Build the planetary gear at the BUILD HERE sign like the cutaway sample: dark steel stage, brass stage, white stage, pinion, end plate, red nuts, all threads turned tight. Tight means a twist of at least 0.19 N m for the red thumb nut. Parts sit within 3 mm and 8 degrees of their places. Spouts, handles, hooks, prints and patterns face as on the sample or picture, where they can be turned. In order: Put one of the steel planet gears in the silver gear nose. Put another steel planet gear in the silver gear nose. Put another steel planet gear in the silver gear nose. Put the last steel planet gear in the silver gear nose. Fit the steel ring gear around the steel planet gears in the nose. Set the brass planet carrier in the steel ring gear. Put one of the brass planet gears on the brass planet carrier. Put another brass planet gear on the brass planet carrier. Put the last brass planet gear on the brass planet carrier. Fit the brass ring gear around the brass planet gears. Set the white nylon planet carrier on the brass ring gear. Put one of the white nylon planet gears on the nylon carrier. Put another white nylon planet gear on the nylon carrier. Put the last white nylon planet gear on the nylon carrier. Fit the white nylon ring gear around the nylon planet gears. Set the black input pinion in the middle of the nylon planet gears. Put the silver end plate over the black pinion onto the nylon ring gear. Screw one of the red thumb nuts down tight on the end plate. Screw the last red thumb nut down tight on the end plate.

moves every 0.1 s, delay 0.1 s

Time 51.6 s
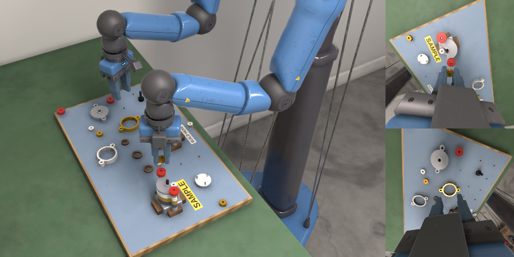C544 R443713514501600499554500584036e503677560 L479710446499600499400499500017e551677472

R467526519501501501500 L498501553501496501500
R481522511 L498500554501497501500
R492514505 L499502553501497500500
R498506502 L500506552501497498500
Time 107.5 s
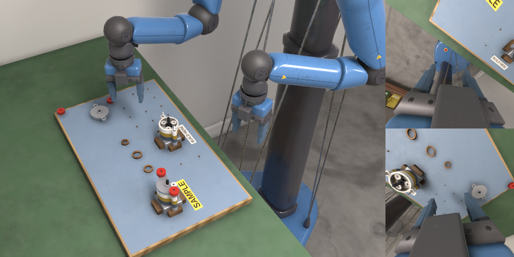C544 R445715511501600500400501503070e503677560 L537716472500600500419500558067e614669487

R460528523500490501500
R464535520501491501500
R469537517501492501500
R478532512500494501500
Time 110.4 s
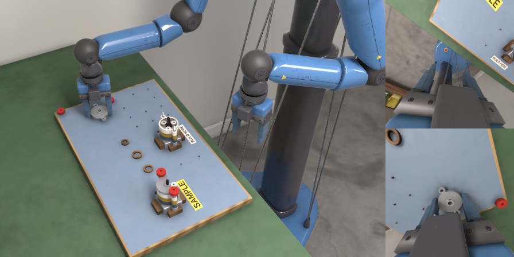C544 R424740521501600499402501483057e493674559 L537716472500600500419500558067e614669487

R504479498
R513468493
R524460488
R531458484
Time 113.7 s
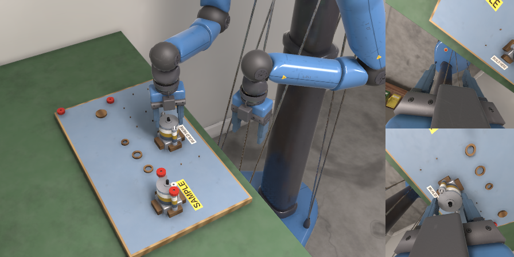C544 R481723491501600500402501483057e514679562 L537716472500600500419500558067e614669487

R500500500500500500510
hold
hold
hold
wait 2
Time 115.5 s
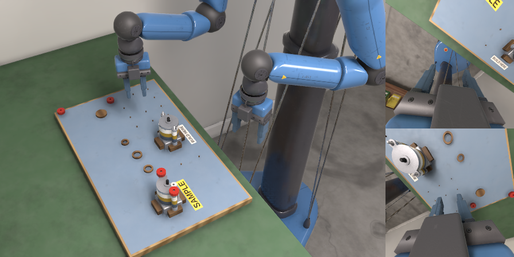C544 R452715518501600499402501482035e511679566 L537716472500600500419500558067e614669487

R463512532
R466522530
R469530528
R473536525
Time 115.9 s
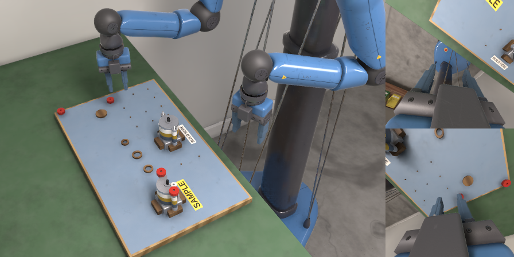C544 R439722529501600500402501481035e508678566 L537716472500600500419500558067e614669487

R479534519
R487526511
R493515505
hold
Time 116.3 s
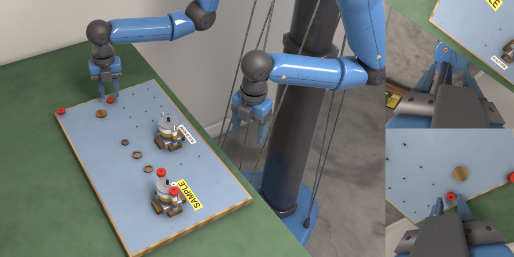C544 R431735536501600500402501481035e504678567 L537716472500600500419500558067e614669487

hold
R501500500
hold
R500504500
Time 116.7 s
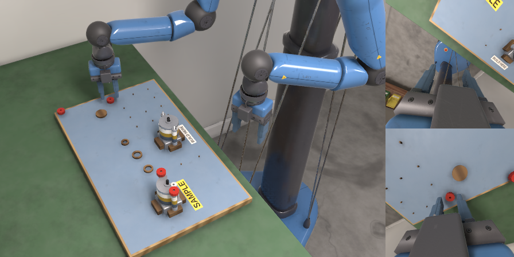C544 R431735537500600500402500481035e504678567 L537716472500600500419500558067e614669487

R499511500
R499514500
R500510500
R500505500
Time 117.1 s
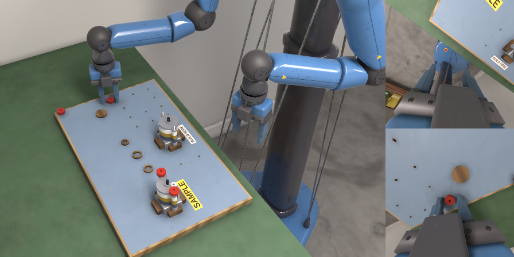C544 R430740537500600500402500481035e504678567 L537716472500600500419500558067e614669487

hold
hold
R500499500500499500465
hold
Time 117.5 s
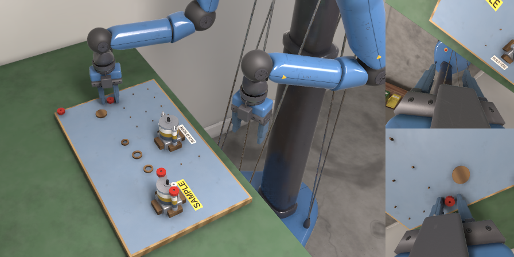C544 R430740537500600500402500481035e504678567 L537716472500600500419500558067e614669487

hold
hold
hold
hold
R502491500
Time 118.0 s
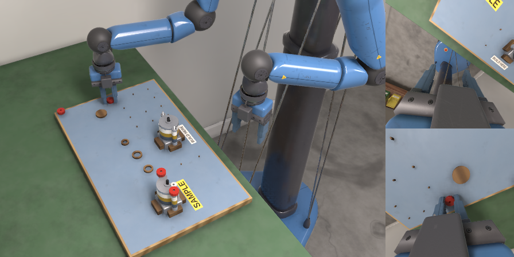C544 R430740537500600500402500480023e504678567 L537716472500600500419500558067e614669487

R504481498
R510470492500497500500
R517462485500494500500
R524461480500492500500
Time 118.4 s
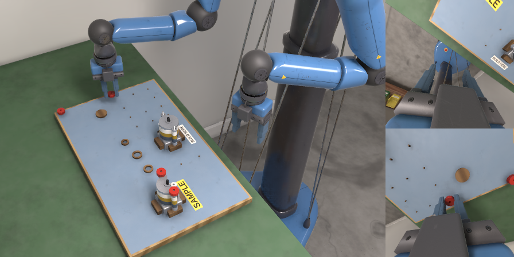C544 R433730534500600500403500477023e506678567 L537716472500600500419500558067e614669487

R529464477500491500500
R533470474500490499500
R536478471500489499500
R538488469500488499500
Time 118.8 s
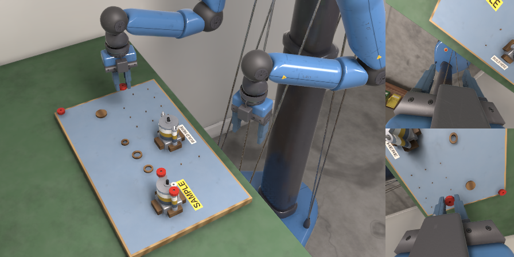C544 R446716524499600500407500464023e510679567 L537716472500600500419500558067e614669487

R540496467500488499500
R541500466500488499500
R541501467500487499500
R538501469499488499500
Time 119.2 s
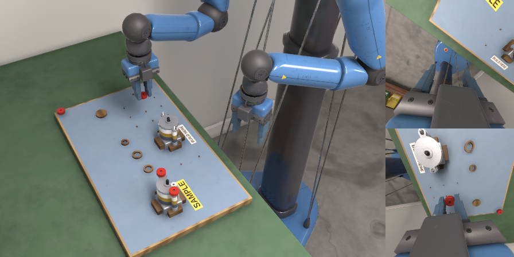C544 R466714508500600501416500445023e514679566 L537716472500600500419500558067e614669487

R534500473499490499500
R523500481500493500500
R512501490500496500500
R505501496
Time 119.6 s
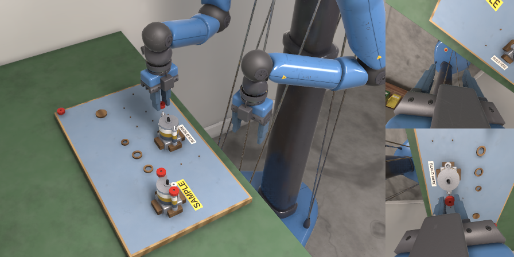C544 R476714500499600501423500436023e515679565 L537716472500600500419500558067e614669487

hold
hold
hold
R500504500
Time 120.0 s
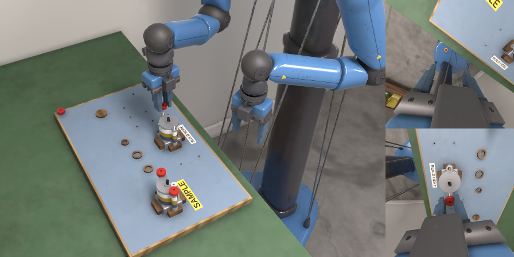C544 R477714499500600500423500436023e515679565 L537716472500600500419500558067e614669487

R500507500
R500508500
R500508500
R500507500
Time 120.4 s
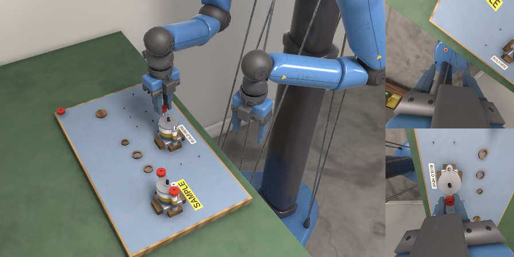C544 R477717499500600501423500436023e515679566 L537716472500600500419500558067e614669487

R500506500
R500504500
hold
hold
R500501500500522500500
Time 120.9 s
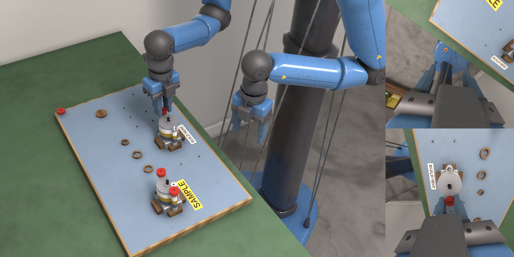C544 R477719499500600500423500436023e516679566 L537716473500600500419500558067e614669487

R500501500500545500500
R500501500500553500500
R500501500500554500500
R500501500500555500500
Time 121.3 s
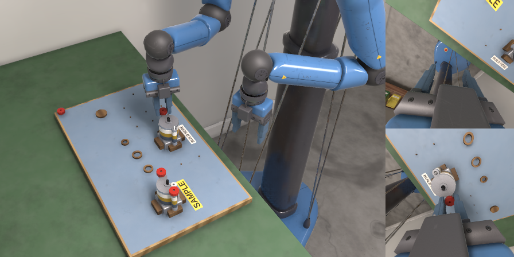C544 R477719499500600500400500493023e516679566 L537716472500600500419500558067e614669487

R500501500500554500500
R500501500500554500500
R501501500500555500500
R501501500500555500500
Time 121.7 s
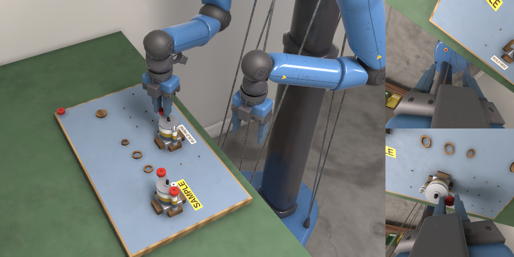C544 R477719499500600500426500567023e516679566 L537716472500600500419500558067e614669487

R501501500500554500500
R501501500501554500500
R501501500501554500500
R501501500501555500500
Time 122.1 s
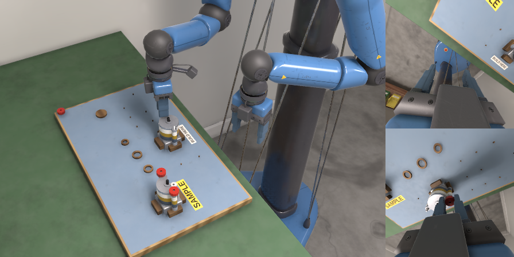C544 R476719499500600500498500600023e516679566 L537716473500600500419500558067e614669487

R501501500501555500500
R501501500501555500500
R501501500501554500500
R501500500501554500500
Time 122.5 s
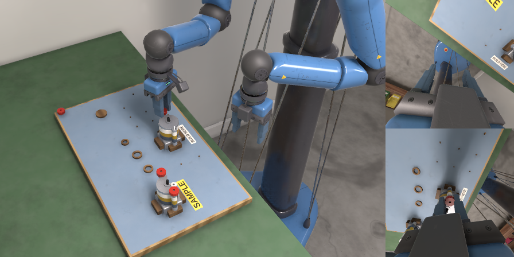C544 R477719499500600500564500577023e516679566 L537716473500600500419500558067e614669487

R501500499501554500500
R500500499500554500500
R500500500500552500510
R500500499500537500505
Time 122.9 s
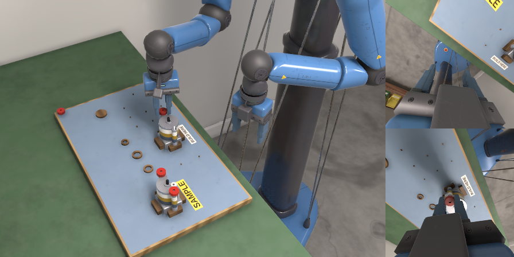C544 R477719499500600500600500496023e516679566 L537716473500600500419500558067e614669487

R500500499500521500500
R500500499500509500500
hold
R500500500
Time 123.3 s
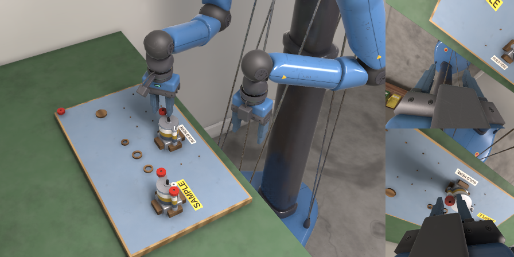C544 R477719499500600500595500468031e516679566 L537716472500600500419500558067e614669487

hold
hold
hold
R500500500500477500500
R500500500500454500500
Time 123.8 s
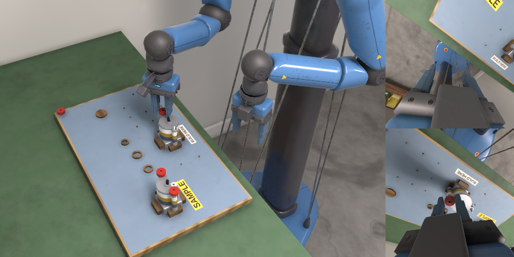C544 R477719499500600500596500473028e516679566 L537716472500600500419500558067e614669487

R500500500500446500500
R500500500500446500500
R500499500500446499500
R500499500500445499500
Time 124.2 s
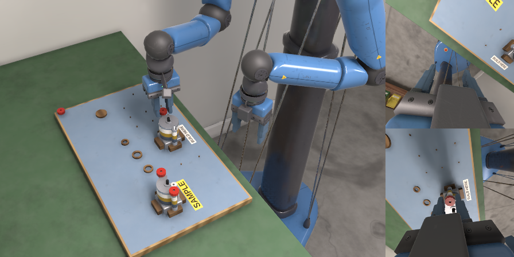C544 R477719499500600500586500550028e516679566 L537716472500600500419500558067e614669487

R500500500500445500500
R500500501500446500500
R500500500500446500500
R500500500500445500500
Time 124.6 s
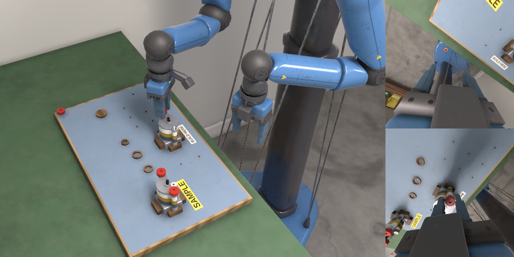C544 R477719499500600500512500599028e516679566 L537716472500600500419500558067e614669487

R501500500500445500500
R500500500500446499500
R500500500500446499500
R500499500500445500500
